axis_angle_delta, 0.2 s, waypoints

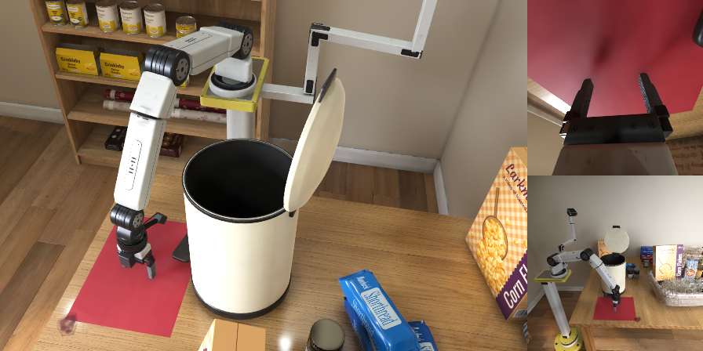R 612 -134 18, 0 0 -100, 26 97 0, 68. Camera 1288 252 1014, -73 -9 -68, -16 99 4

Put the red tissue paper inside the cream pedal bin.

position: 0.0 0.0 -0.3
